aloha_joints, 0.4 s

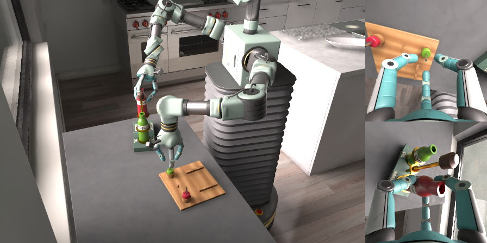R joints 114 17 -123 104 -112 21 -81, 555 83 189, 36 63 -69, 92 -14 36, 45, tips 0 -32 146, 25 13 146, -27 15 146. L joints 99 65 -107 94 -116 98 -34, 483 433 93, 0 0 -100, 85 -53 0, 41, tips 0 29 147, 25 -14 147, -24 -14 146. Torso joints 385. Base. Camera 623 1353 880, -17 -82 -55, -98 20 0
[1.735, 1.129, -1.860, 1.633, -2.033, 1.710, -0.591, 0.29, 0.000, 0.029, 0.147, 0.025, -0.014, 0.147, -0.024, -0.014, 0.146, 1.988, 0.301, -2.150, 1.810, -1.949, 0.373, -1.422, 0.31, 0.000, -0.032, 0.146, 0.025, 0.013, 0.146, -0.027, 0.015, 0.146, 0.385, 0.000, 0.000, 0.000]

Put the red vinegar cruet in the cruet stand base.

[1.737, 1.130, -1.860, 1.634, -2.034, 1.712, -0.591, 0.29, 0.000, 0.029, 0.147, 0.025, -0.014, 0.147, -0.025, -0.015, 0.147, 1.988, 0.297, -2.162, 1.811, -1.974, 0.361, -1.389, 0.21, -0.001, -0.016, 0.140, 0.016, 0.007, 0.143, -0.009, -0.001, 0.136, 0.385, 0.000, 0.000, 0.000]
